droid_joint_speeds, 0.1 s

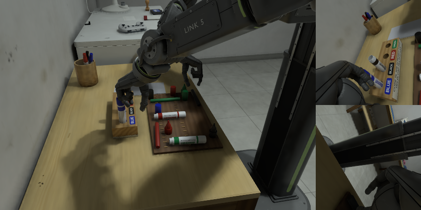R joints 52 41 -88 105 104 -70 -134, 309 -59 797, 3 50 -87, -100 7 0, 14, tips 13 21 105, 13 59 105, 5 37 62, -8 34 56, -18 33 50. L joints 94 47 -123 100 75 -23 17, 535 163 868, 0 1 -100, -71 71 1, 31, tips 13 -18 104, 20 -61 106, 6 -61 105, -8 -34 56, -18 -32 50. Torso joints 736. Base. Camera 555 682 1195, -13 -83 -54, -99 16 -1

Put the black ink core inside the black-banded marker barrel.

[-0.07, -0.10, -0.02, -0.20, -0.01, -0.04, -0.19, 0.86, 0.001, 0.010, 0.000, 0.000, 0.014, 0.000, 0.000, 0.000, 0.000, 0.000, 0.000, 0.000, 0.000, 0.000, 0.000, 0.00, 0.00, 0.00, 0.00, 0.00, 0.00, 0.00, 0.62, 0.000, 0.000, 0.000, 0.000, 0.000, 0.000, 0.000, 0.000, 0.000, 0.000, 0.000, 0.000, 0.000, 0.000, 0.000, 0.000, 0.000, 0.000, 0.00]
